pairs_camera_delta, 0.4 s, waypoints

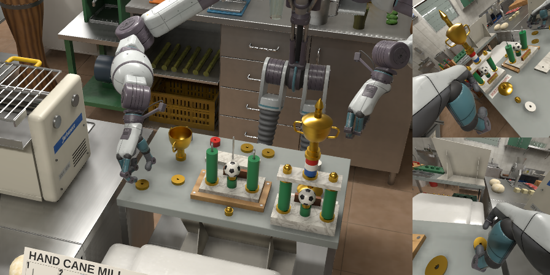R -204 122 1934, 30 88 38, -54 48 -69, 30, tips 24 23 134, 24 93 136, 8 54 93. L 456 -15 1852, -1 81 59, 57 -48 67, 29, tips 24 -24 133, 24 -92 135, 9 -54 93. Base. Camera 1273, 0 -81 -58

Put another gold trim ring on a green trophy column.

R: position x=+1 y=+36 z=+27 grip=+1 thumb thumb_x=+0 thumb_y=+0 thumb_z=+0 index index_x=+0 index_y=+0 index_z=+0 middle middle_x=+0 middle_y=+0 middle_z=+0 | L: position x=+0 y=+0 z=+0 grip=+1 thumb thumb_x=+0 thumb_y=+1 thumb_z=+0 index index_x=+0 index_y=+0 index_z=+0 middle middle_x=+0 middle_y=+0 middle_z=+0 | base forward=+0 left=+0 turn_left=+0.0
